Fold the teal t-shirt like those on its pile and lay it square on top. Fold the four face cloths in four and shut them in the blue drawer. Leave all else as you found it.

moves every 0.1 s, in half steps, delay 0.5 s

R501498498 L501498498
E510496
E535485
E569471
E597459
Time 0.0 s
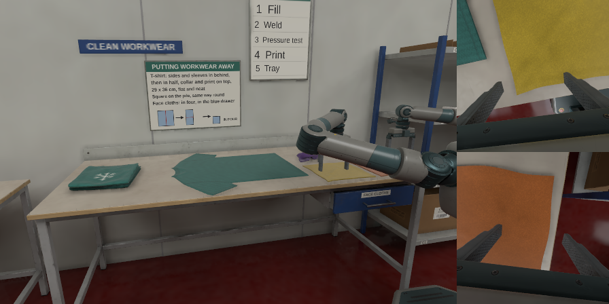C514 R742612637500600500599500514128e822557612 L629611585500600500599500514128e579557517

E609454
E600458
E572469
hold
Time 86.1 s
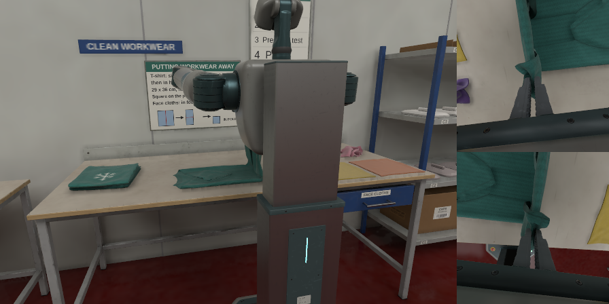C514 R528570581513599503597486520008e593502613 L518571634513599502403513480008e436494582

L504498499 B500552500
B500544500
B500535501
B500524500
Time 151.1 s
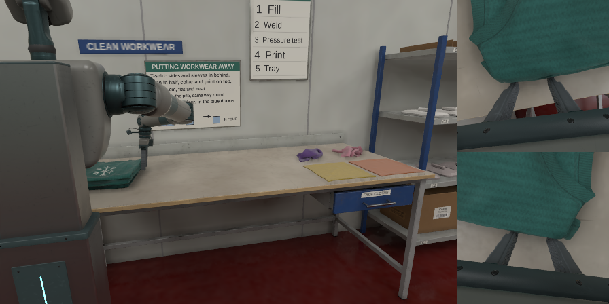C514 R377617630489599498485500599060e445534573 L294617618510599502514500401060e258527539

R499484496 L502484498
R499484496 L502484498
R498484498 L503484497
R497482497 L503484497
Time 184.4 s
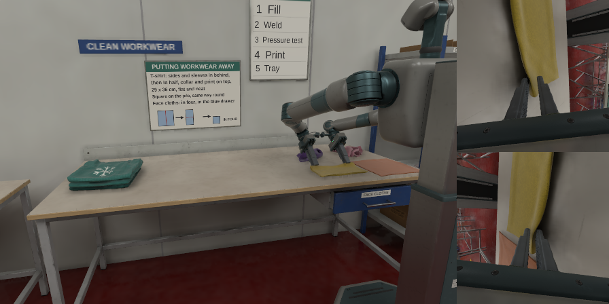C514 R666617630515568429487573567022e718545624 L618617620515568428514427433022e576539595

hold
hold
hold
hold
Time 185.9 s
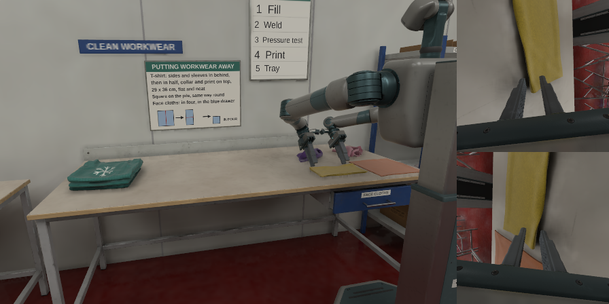C514 R665615636514575435485566573032e718541625 L617616626514575435515434427033e575534596

R498450508527500508504 L500450508529500506500
R499456504521500507500 L501456504521500505500
R500466500516500503500 L500466500516498503500
R502478500510502502500 L500478500
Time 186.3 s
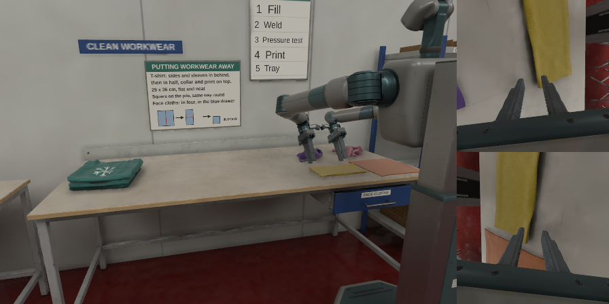C514 R664612641511586450483552584036e727535628 L616612631511586450517449416039e567526594

L500488498504500501500
hold
hold
hold
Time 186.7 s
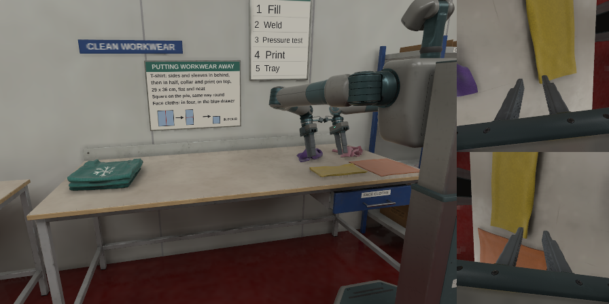C514 R664604642507593464481537591040e735528630 L616604632507593464519463409039e560518591

R520498494 L519498496502500500500
R541498492502498500500 L540498494
R572498491504498501500 L572500491504500501500
R595500488508500502500 L595500488506500501503e547500529
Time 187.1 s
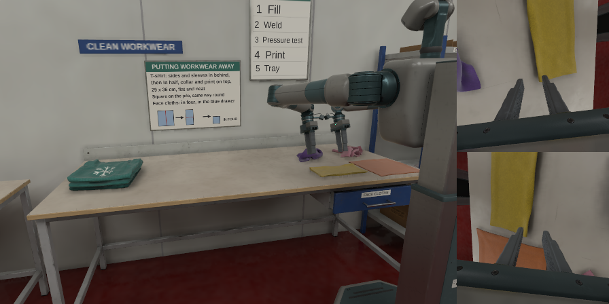C514 R664602643507594467482534592040e736527630 L615602633507594467519466408039e559517590

R618500487508500502500 L616500484510500502500e556496533
R629500483508500502500 L629498483510500502500e570500538
R632500484510500502500 L632500484510500502500e574502537
R629502483510500502500e627488464 L629502483510498502500e580506538
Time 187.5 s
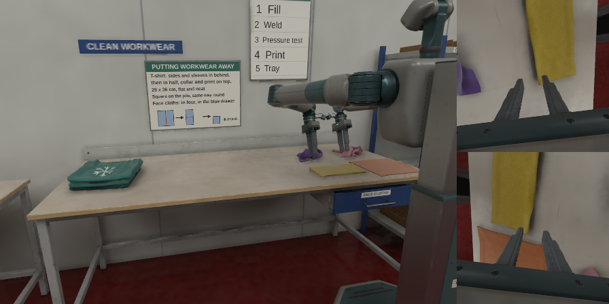C514 R669602642507594468481533592040e742527629 L621602632507594468519467408039e561518592

R622504486510500502500e617488460 L622504486510500502500e581504534
R616504486508498502500 L616504486510500500500e580506530
R609504487508498502500 L608506485510500500500e580504528
R601506485508500502503 L601508485512500501500
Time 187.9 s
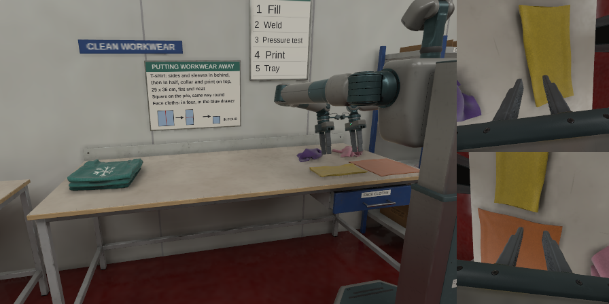C514 R689602639505596473481528594040e764526626 L641602629505596473520472406042e572517597

R593508487510500502500 L593508486512500501500
R587508488510500500500 L587508488510500502500
R578508488510500500500 L578508488510500502500
R572510489510500502500 L574510490510500502500
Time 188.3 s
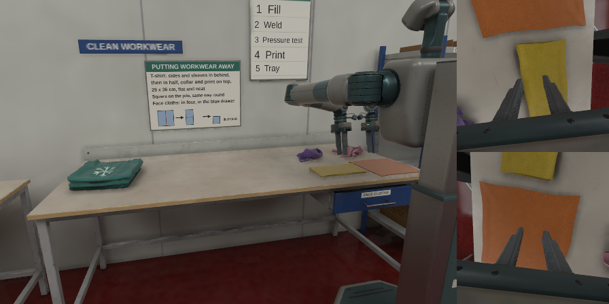C514 R710603637504598479480522595040e784524618 L661604627504598478520478405042e585517602

R566512490510498502500 L566512490512500501500
R559512492510498502500 L559514492512498501500
R551514493510498502500 L551514493510498500500
R544516493510500500500 L542516493510500502503e546502504
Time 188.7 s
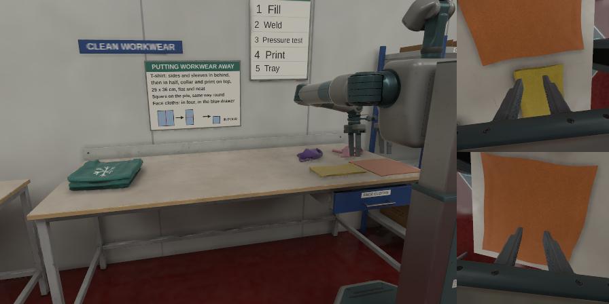C514 R725605635503599484480516597043e798524609 L677605625503599484520484403042e598518605

R536518494510500502500 L536516494510500502500
R528518494510500502500 L528518494512500503500
R520520494510500502500 L520520494512500501500
R513522495510500502500 L513522497510500500500
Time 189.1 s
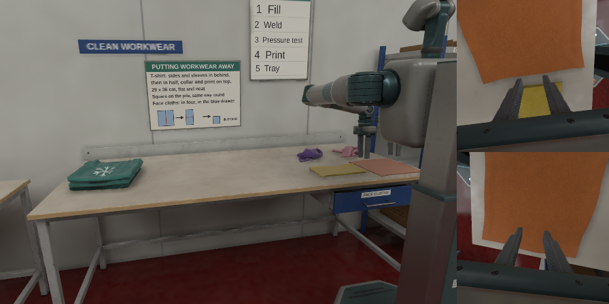C514 R736608634502600490479510597043e808523601 L688608624502600491521490403042e607519607

R507530497508500502500 L507530497508500500500
R502538498 L502538498504500501500
R500540498 L500542498
R500536498502500498500 L498536498
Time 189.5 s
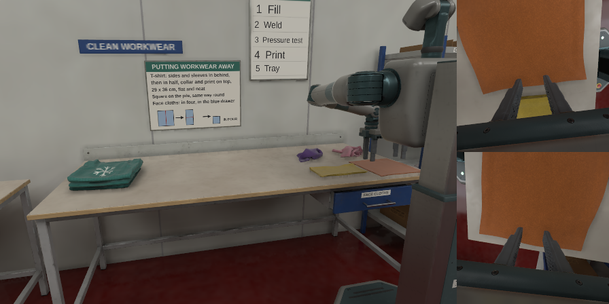C514 R741611633500600496478504598043e813524595 L693611623500600497521497402045e613519607

R498522498e492506507 L498524498
hold
R498500500
hold
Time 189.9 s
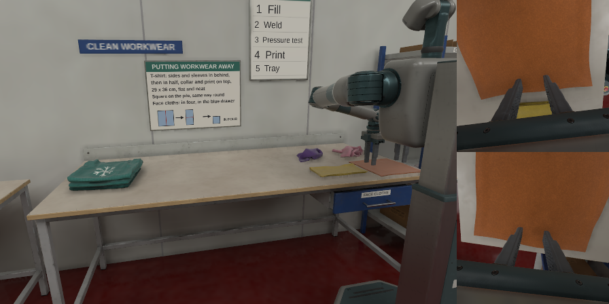C514 R743617633500600499478501598043e814526594 L694617623500600500521500402045e615523607

hold
R498498498
hold
hold
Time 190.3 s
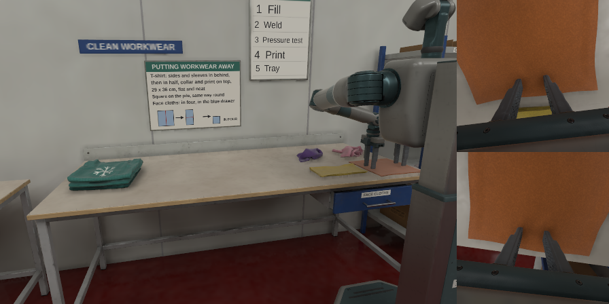C514 R743620633500600500478500598043e813527594 L694621623500600500521500402045e615525606

R495496497 L497496497
L494496499
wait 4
L500500498
R498502498 L500502498
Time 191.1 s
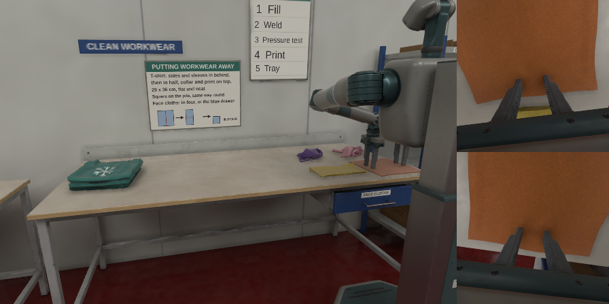C514 R742620633500600500478500598043e813527595 L694620623500600500521500402045e615525606

R498504498 L499504496
R498506498 L498506498
R498504498 L498506498500500500497
R498504498 L498506498500500500508
R498504498
hold
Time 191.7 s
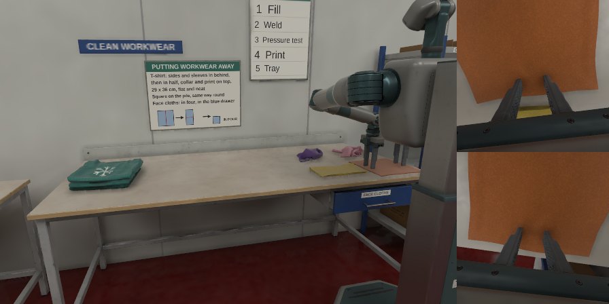C514 R742621633500600500478500598043e813527595 L694621623500600500521500402045e615526606

R498504498500500500496 L498504498500500500496
hold
R498502498500500500497 L498504498500500500497
hold
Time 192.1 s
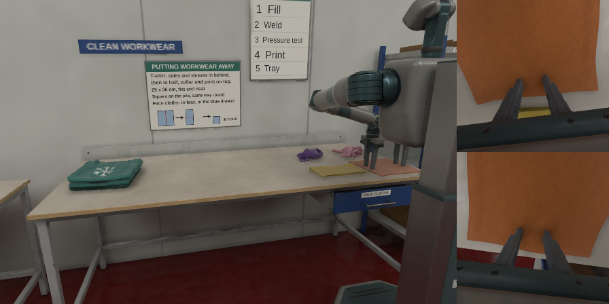C514 R742621633500600500479500598043e813527595 L694621623500600500521500402043e615526606

R500502498500500500496 L498502498500500500496
hold
R500504498500500500497 L498504498
hold
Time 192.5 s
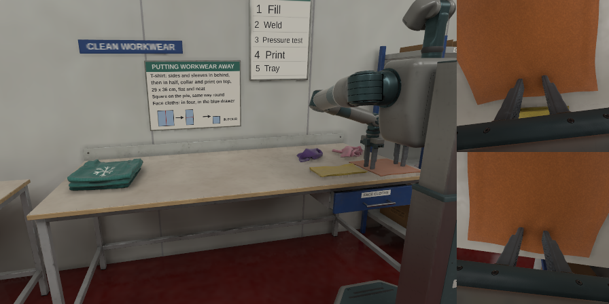C514 R742621633500600500478500598037e813528595 L694621623500600500521500402037e615526606

R498502498500500500496 L498504498500500500496
hold
L498502498500500500497
hold
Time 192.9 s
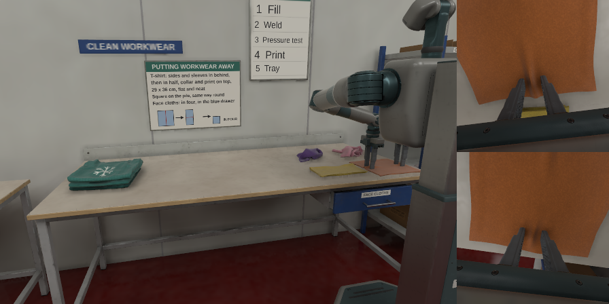C514 R742621633500600500478500598031e813528595 L694621623500600500521500402033e615526606

L498504498
R501504496
R501504496500500500496 L498504498500500500496
hold
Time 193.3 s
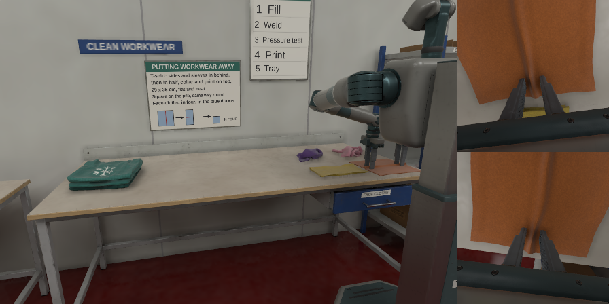C514 R742621633500600500478500598028e813528595 L694621623500600500521500402027e615526606

R498502498500500500497 L498504498500500500497
hold
hold
R498504498
R498504498500500500496 L497502497500500500496
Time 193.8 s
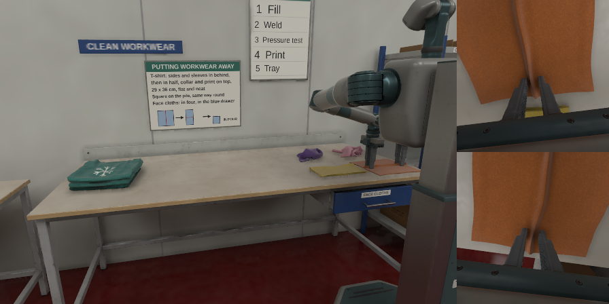C514 R742621633500600500478500598024e813528594 L694621623500600500521500402023e615526606

hold
R500502498500500500497 L498504498500500500497
hold
R501502496500500500496 L498504498500500500496
hold
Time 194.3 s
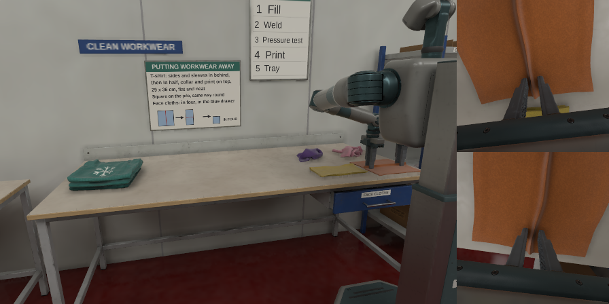C514 R742621633500600500478500598018e813528595 L694621623500600500521500402018e615526606

R498504498498500500497 L498504498500500500497
hold
R498504498500500500497 L497504497500500500497
hold
